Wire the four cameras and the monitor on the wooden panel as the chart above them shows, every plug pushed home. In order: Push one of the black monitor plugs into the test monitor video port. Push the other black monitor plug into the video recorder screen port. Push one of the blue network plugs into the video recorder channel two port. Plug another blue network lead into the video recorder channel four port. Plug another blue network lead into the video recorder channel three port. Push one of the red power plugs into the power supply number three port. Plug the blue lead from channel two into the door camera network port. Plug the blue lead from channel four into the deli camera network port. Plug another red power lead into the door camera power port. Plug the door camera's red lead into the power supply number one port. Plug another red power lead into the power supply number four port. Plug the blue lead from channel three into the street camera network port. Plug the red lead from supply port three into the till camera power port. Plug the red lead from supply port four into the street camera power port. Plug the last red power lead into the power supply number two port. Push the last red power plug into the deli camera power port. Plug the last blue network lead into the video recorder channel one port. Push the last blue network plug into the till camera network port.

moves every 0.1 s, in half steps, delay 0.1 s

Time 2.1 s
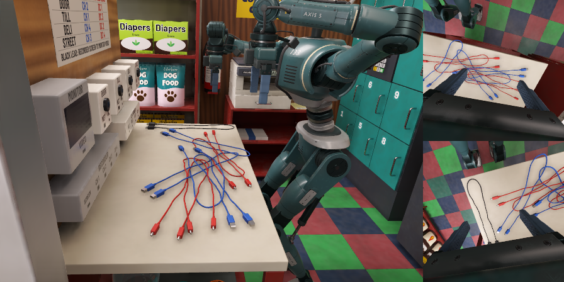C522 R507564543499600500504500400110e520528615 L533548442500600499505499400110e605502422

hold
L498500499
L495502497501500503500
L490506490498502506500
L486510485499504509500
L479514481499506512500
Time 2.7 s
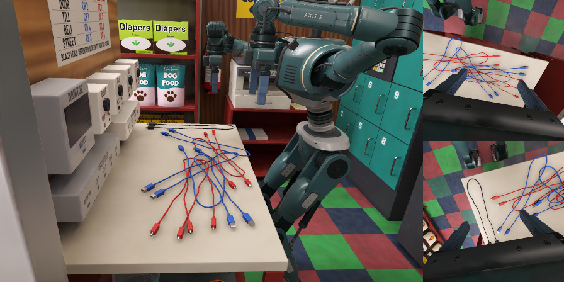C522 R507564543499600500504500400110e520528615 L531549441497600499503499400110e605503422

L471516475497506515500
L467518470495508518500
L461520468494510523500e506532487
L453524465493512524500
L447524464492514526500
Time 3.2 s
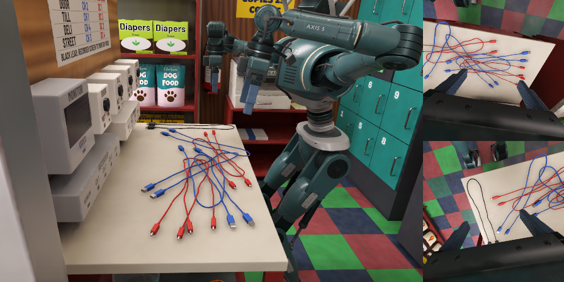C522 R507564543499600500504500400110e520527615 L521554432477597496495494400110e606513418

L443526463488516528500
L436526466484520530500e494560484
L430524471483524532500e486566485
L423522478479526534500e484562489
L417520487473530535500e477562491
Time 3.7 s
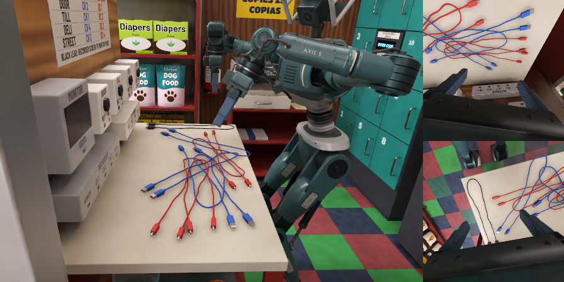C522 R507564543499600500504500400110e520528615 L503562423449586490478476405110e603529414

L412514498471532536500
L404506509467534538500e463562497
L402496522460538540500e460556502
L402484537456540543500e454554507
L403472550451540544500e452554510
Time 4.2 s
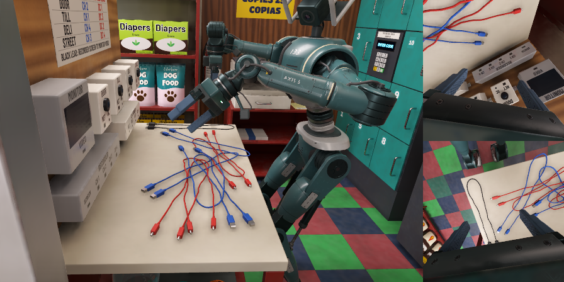C522 R507564543499600500504500400110e520528615 L477562428419558488464436432110e592546414

L405460561445540545500e443548516
L411450573438540547500e443542519
L422442582433538548500e445532520
L432436592427538549500e443528524
L444436600422536550500e447524524
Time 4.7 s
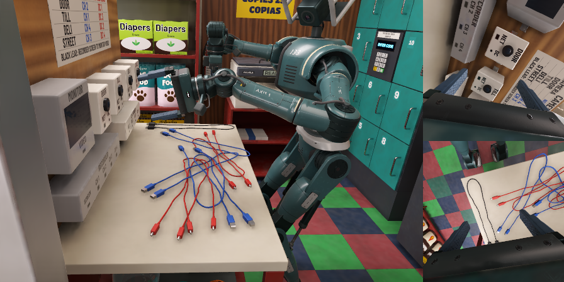C522 R507564543499600500504500400110e520527615 L455551446402519499482403487110e579555418

L455440608419534551500e445518528
L467448618416534552500e446514529
L479460629413534552500e448510530
L490474639410532553500
L500490641409532551500
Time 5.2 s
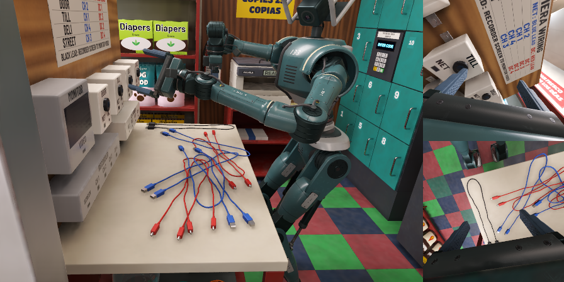C522 R507564543499600500504500400110e520527615 L445537483409482538540435565110e561560428

L510508645408532553500
L516524639409532551500
L519542635409534551500e451486536
L523558622407534550500e454488539
L523572608408534549500
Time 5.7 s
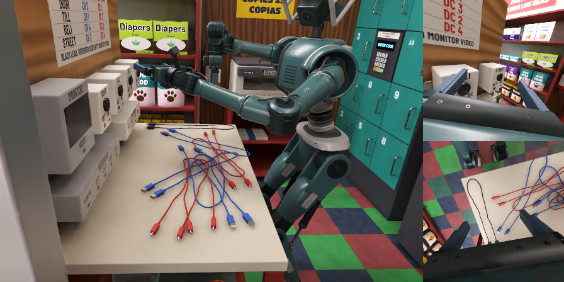C522 R507564543499600500504500400110e520528615 L449544518433493574572520567110e550558436

L523580591409536547500
L519586571413534545500e462478537
L512588550415534543500e463480540
L506586531417532540500e467476538
L500580514419530537500e470474537
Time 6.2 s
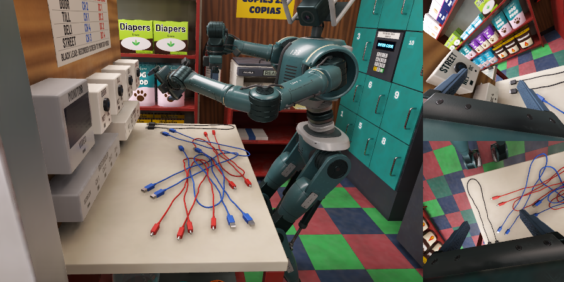C522 R507564543499600500504500400110e520528615 L454567538455538581560580496110e539553447

L494572498421530533500e472474537
L489560485424528530500e475474536
L483548476427524528500e479476534
L480536469431522526500e480474532
L478526465438518523500e481476531
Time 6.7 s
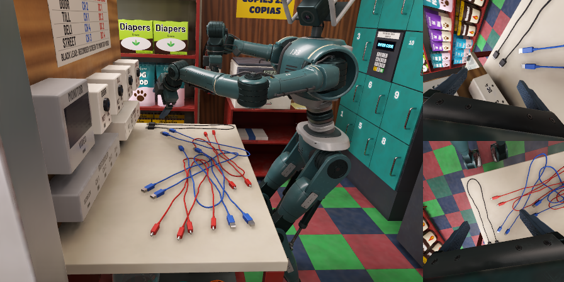C522 R507564543499600500504500400110e520527615 L451583535456574550526564428110e532546457

L477516463443516519500e486478527
L477506463448514515500e490482525
L478500465454510514500e492484522
L482498470460508512500e491482520
L483494471464508509500e492484519
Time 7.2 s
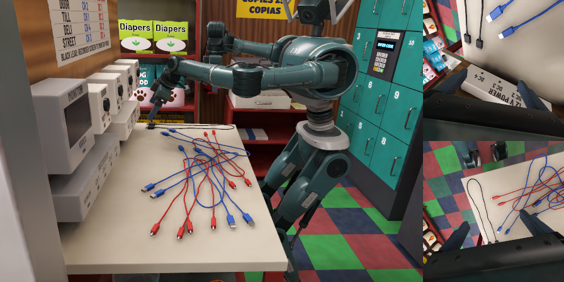C522 R507564543499600500503500400110e520527615 L444586524447584514505519402110e528540465

L485490475472506510500e494488513
L490488483478504507500e496492509
L494492488485502504500
L495498494491500503500
L498500496
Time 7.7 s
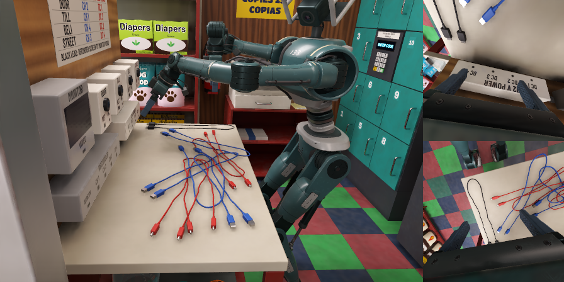C522 R507564543499600500504500400110e520528615 L441583519443582499501500400110e527538467

hold
hold
hold
R496510502499500502460
R492524504501500503460e502496511
R485552511501500506460e502500518
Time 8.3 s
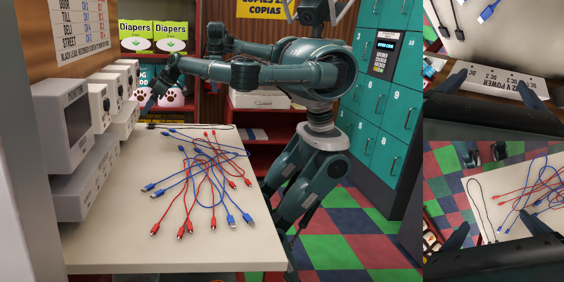C522 R506565543499600500504500400109e520528615 L441583519442582499501500400110e527538467

R473574518500500510460e502518528
R458578532498500513460
R444564546498500518460
R430540563499500523462
R416516576499500526500 L502498501500500500460
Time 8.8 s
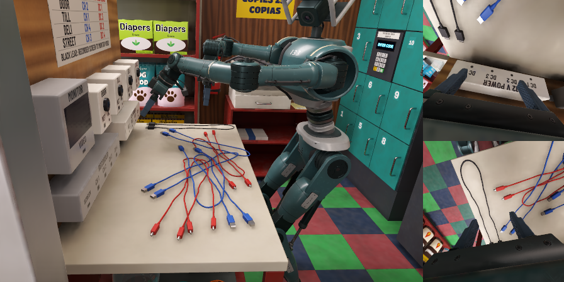C522 R497582550488599500504500400064e521533623 L441583519442582499501500400110e527538467

R408504580499500526500 L502498501500500500460
R401500580498500528500 L507494500500500500460
R397498575498500530500 L516488501500500500460
R399498569500500532500 L524486507500500500460
R409502569500500529500 L530494520500500500460
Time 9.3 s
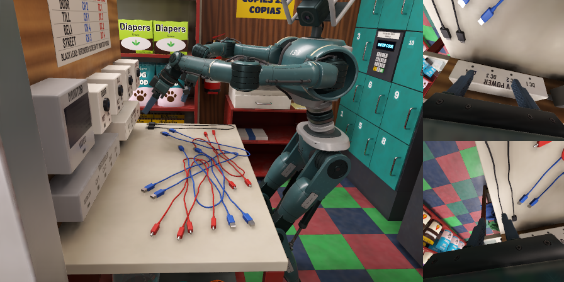C522 R469584574460592498504500400035e527535641 L444581520442582499501500400074e527536465

R422508570499500526500 L531506536500500500465
R443516565498500520500 L521514561
R460520558500500514500 L512520581499500497500
R477514540499500509500 L500526588
R489508524499500504500 L491532584
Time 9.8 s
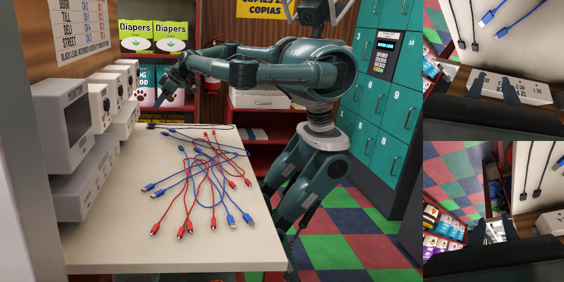C522 R453587590444583498504500400035e532539648 L449584532443582499501500400035e525537472

R496502509 L479540566
L471548546
L467550526
L471546514
L479530505502500501500
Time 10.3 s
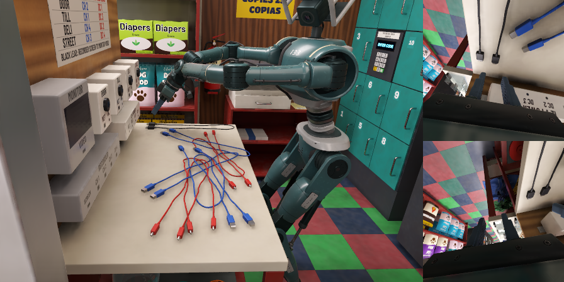C522 R451588593443582498504500400035e533540650 L443596549443582499502500400035e523544494

L487514501
L494506501
hold
hold
hold
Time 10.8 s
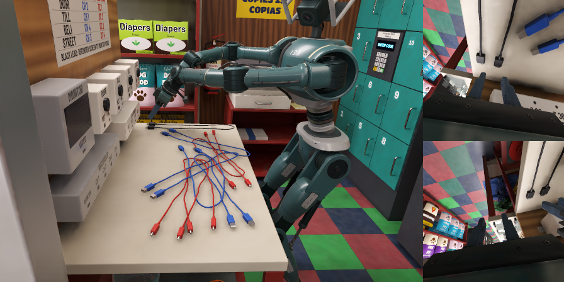C522 R451588593443582498504500400035e533540650 L440600549443582500501500400035e524546496

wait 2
L499512497500496500497
L502524494500492500500
L503528495500492500500
L503526495500492500500
L502528497
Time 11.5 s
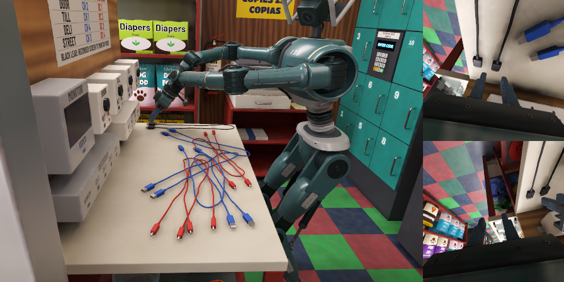C522 R451588593443582498504500400035e533540650 L441604548443582497506500400032e524548497

L500528500
L500520500
L500510500
L500504500
hold
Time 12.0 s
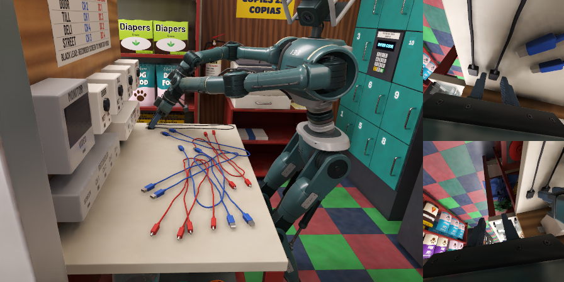C522 R451588593443582498504500400035e533540650 L441609548443582496508500400032e524551498

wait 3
L500502500
L500506500
L500508500
L500508500
L500508500
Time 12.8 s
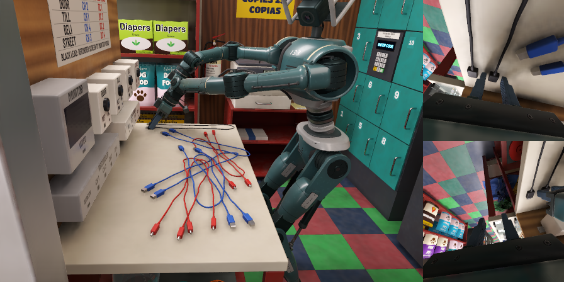C522 R451588593443582498504500400035e533540650 L441611548443582496508500400032e525551498

L500508500
L500510500
L500500500
hold
hold
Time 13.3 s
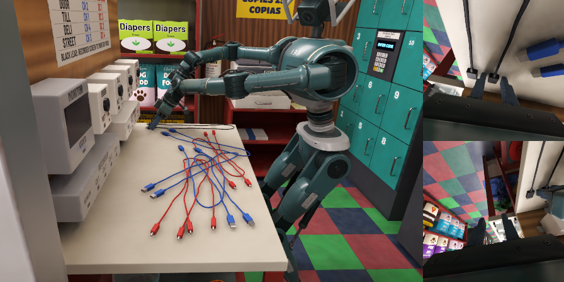C522 R451588593443582498504500400035e533540650 L441611548443582496508500400032e525552499

hold
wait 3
L498502499500500500468
hold
hold
L499502502
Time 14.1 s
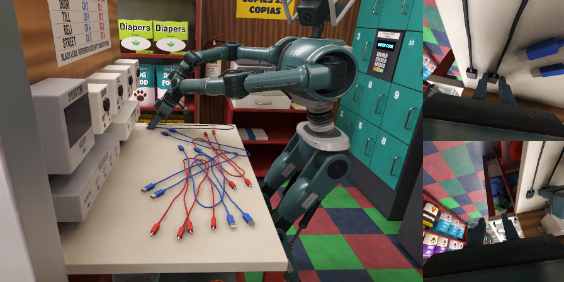C522 R451588593443582498504500400035e533540650 L441611548443582496508500400020e525552498

hold
hold
hold
L502498501
L504492501
L508476498
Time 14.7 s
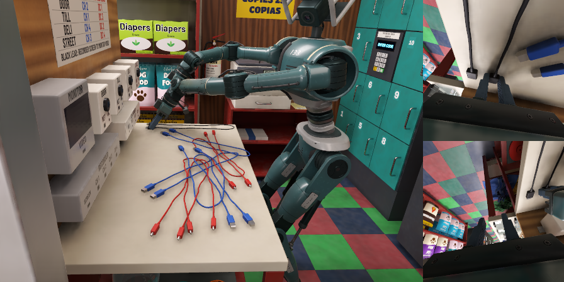C522 R451588593443582498504500400035e533540650 L441611548443582496508500400020e524551498

L513462499
L519450496500502500500
L523440491
L526434487498502499500
L530428482498504499500
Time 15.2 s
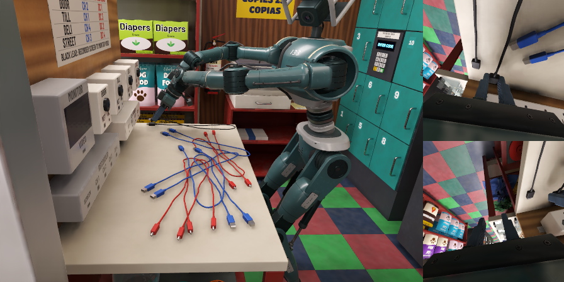C522 R451588593443582498504500400035e533540650 L445600547443582496507501400020e523545491

R499502494 L533426474
R497504486 L533426467500504500500
R492510470 L531436455
R486514457500498500500 L528446442
R484518445 L526454430
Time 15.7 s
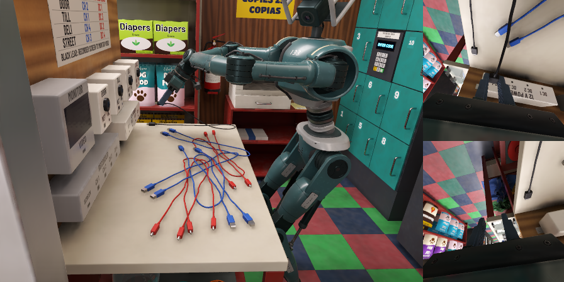C522 R450590588443582498504500400035e530541645 L455579538442582498504500400020e526533472

R483520440500498500500 L527460426
R481520439500498500500 L525464432
R481520439500498500500 L520470443
R483522440500498500500 L512480462
R483520440499496502500 L506490480
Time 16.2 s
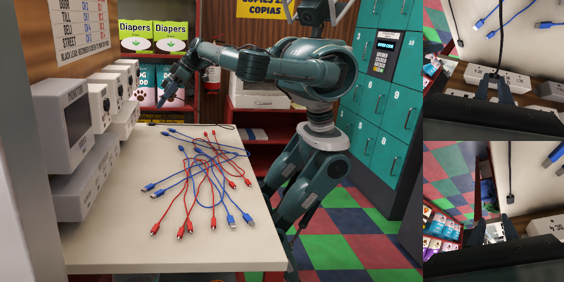C522 R445595573443582497506500400035e524543633 L461570521443582498504500400020e531529458

R484518443
R487516452 L499500497
R491512467
R495506482
R497502493500498500500
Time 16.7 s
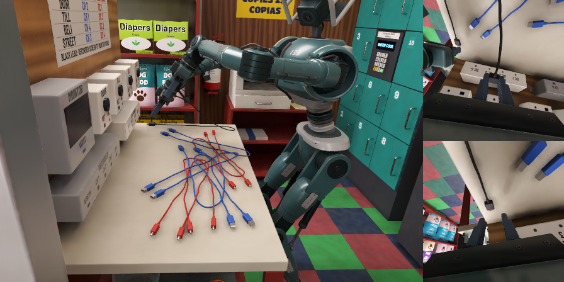C522 R441599560443582495508500400035e520546620 L462568518443582498504500400020e532528456

hold
hold
hold
hold
R499508504500502500500
R499516509
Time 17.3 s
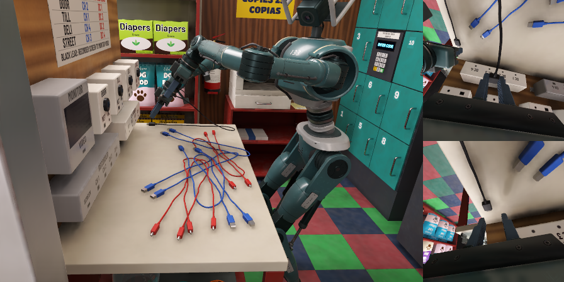C522 R441600559443582495508500400035e520546619 L462568518443582498504500400020e532528456

R499520512500502500500
R499520512
R501524506500502500500
R502526501
R500520500
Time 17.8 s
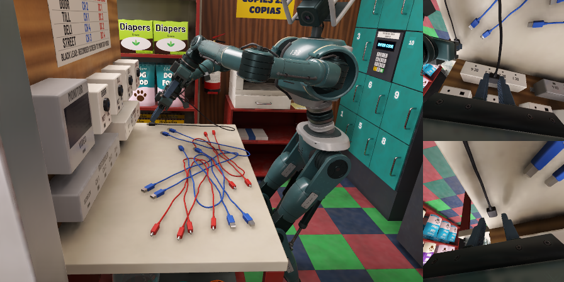C522 R441606561443582496506500400035e521549619 L462568518443582498504500400020e532528456

R500512500
hold
hold
hold
R500502500
R500504500
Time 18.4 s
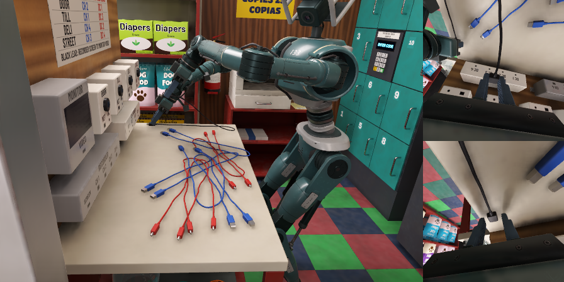C522 R441608561443582496506500400035e521550619 L462568518443582498504500400020e532528456

R500508500
R500508500
R500508500
R500508500
R500508500
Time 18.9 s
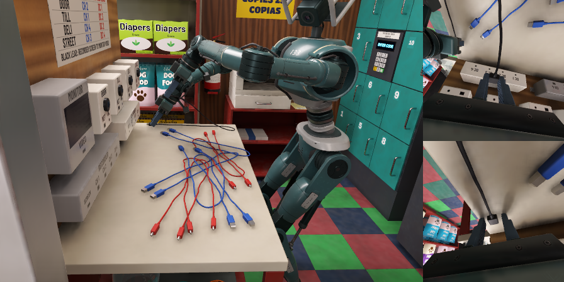C522 R441610561443582496506500400035e521551619 L462568518443582498504500400020e532528456

R500500500
hold
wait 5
R497502501
R494502501500498500465
hold
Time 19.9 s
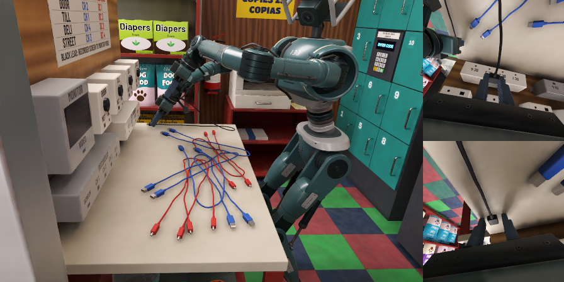C522 R441610561443582496507500400035e521551618 L462568518443582498504500400020e532528456

hold
hold
hold
hold
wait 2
R503498499 L502498501
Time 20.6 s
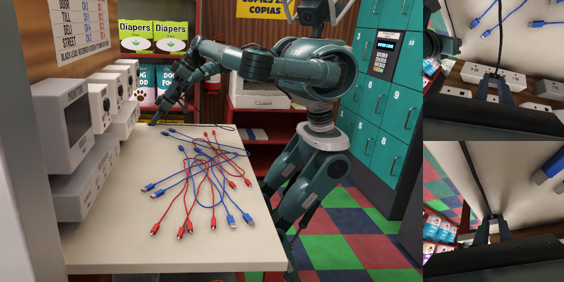C522 R440610561443582496507500400020e521551618 L462568518443582498504500400020e532528456

R506490499 L504494501
R509474501 L513484502
R515458503 L523474501
R525442510 L529464503
R534432518 L533460505
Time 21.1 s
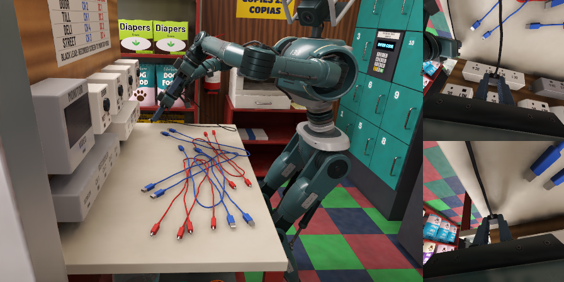C522 R443603562443582496507500400020e521548621 L465564519443582498504500400020e533527455

R543424529500502500500 L534458504
R552418538 L533458501
R557414541501502498500 L531456497
R557412544501504498500 L529456493
R554412545 L525454488
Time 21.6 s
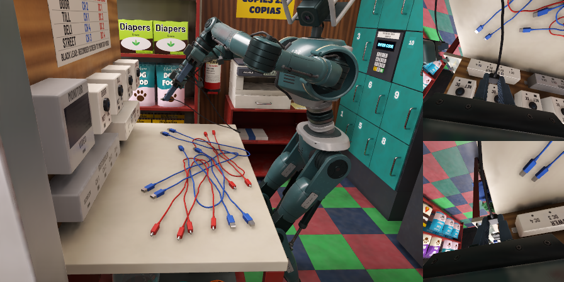C522 R457581571442582496506500400020e525537636 L474552519443582498504501400020e535521453

R554410545501504498500 L523454484
R550408544 L521452483
R545406543 L521454483
R543404544 L521452480
R538402543 L521452480
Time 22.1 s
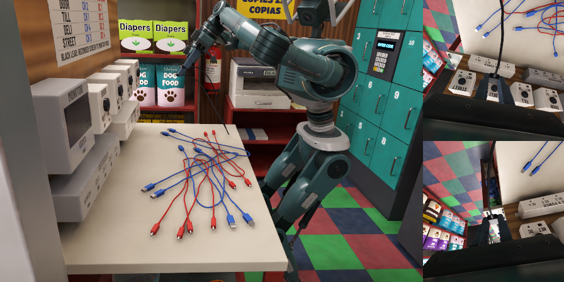C522 R471556583443582498504500400020e534526649 L481539515443582498504501400020e539515450

R538400543 L521454483
R538404543 L520454482
R534412538 L517460485497500501500
R528422534 L513468487
R519448522 L508480491500500500500
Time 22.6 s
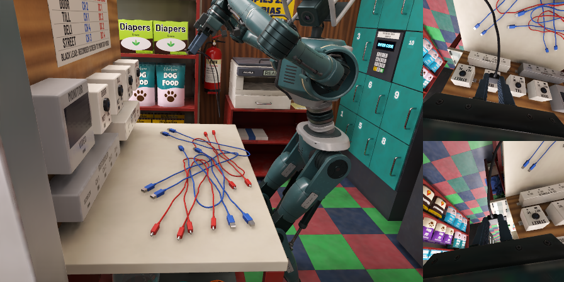C522 R481530594443582498504500400020e542517657 L486527510443582498504500400020e543510447

R511472512 L503490495
R504488505 L501496498
hold
hold
hold
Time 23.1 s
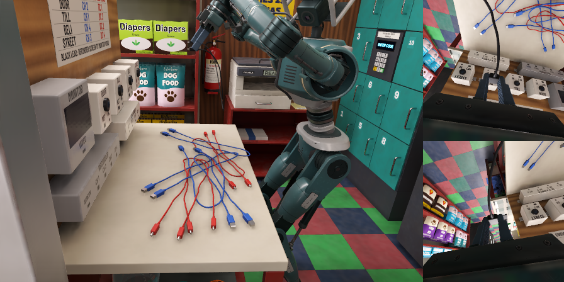C522 R484525597443582498504500400020e544514658 L487525509443582498504500400020e544509446

hold
hold
hold
hold
hold
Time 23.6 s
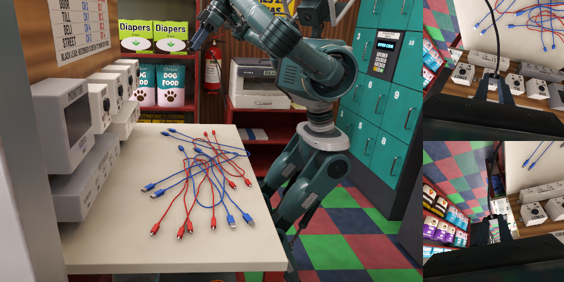C522 R484525597443582498504500400020e544514658 L487525509443582498504500400020e544509446

hold
hold
hold
hold
hold
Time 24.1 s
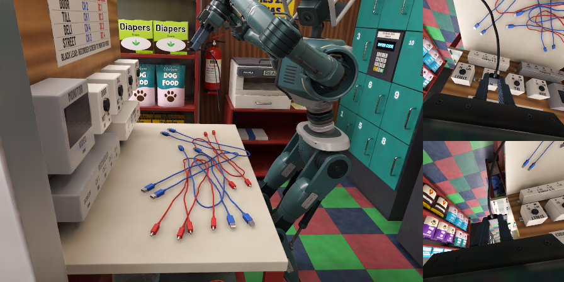C522 R484525597443582498504500400020e544514658 L487525509443582498504500400020e544509446

hold
hold
hold
hold
hold
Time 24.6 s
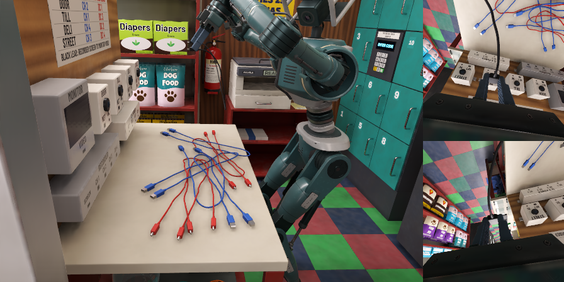C522 R484525597443582498504500400020e544514658 L487525509443582498504500400020e544509446

B500502500
B500504500
B500506500
B500508500
B500511500
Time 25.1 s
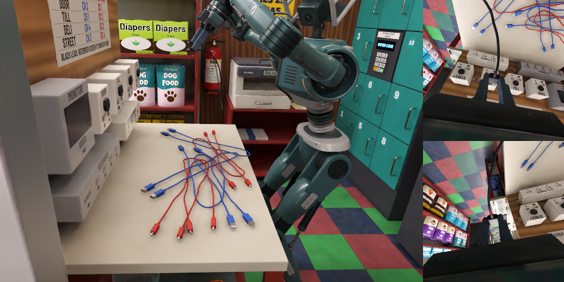C522 R484525594443582498504500400020e544514655 L487525507443582498504500400020e544509444

B500513500
B500515500
B500516500
B500518500
B500520500
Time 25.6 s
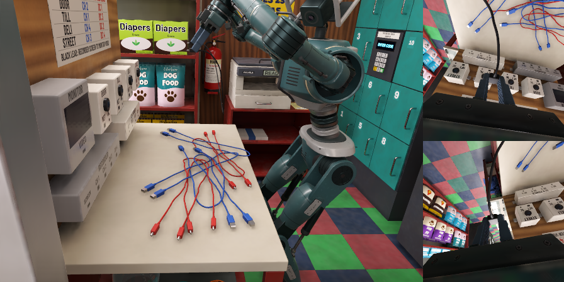C522 R484525586443582498504500400020e545514647 L487525498443582498504500400020e545509435

B500522500
B500524500
B500526500
B500528500
B500529500
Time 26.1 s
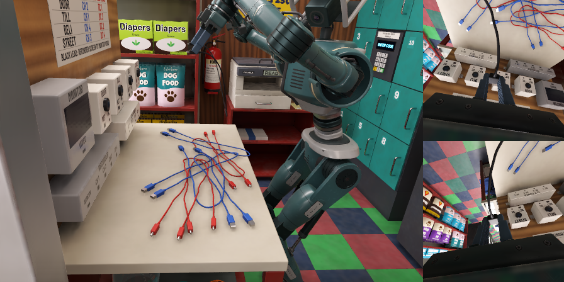C522 R484525574443582498504500400020e545514636 L488525486443582498504500400020e545509425

B500530500
B500532500
R500500500 B500533500
B500534500
B500535500
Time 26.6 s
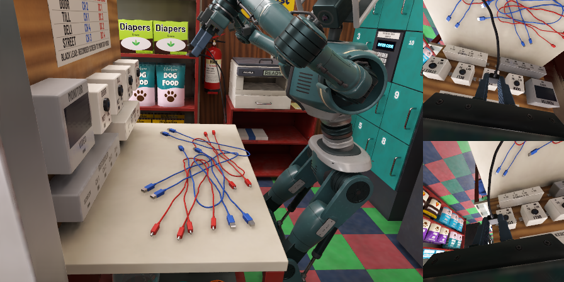C522 R485525556443582498504500400020e546514619 L488525468443582498504500400020e546509408

B500536500
B500537500
B500538500
B500538500
B500538500
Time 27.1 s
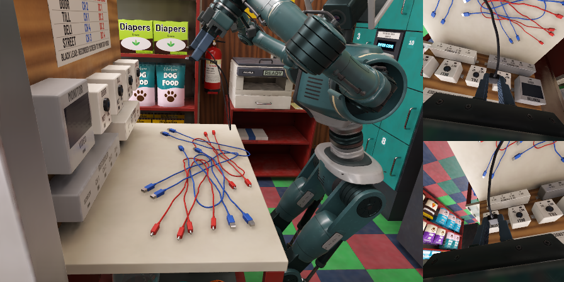C522 R486525533443582498504500400020e547514594 L489525446443582498504500400020e547509383

B500539500
B500540500
B500540500
B500540500
B500539500
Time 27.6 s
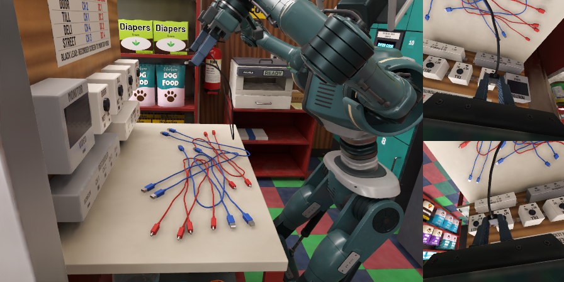C522 R487525513443582498504500400020e547514577 L490525426443582498504500400020e547509365

B501539500
B501539500
B500539500
B499538500
B500537500
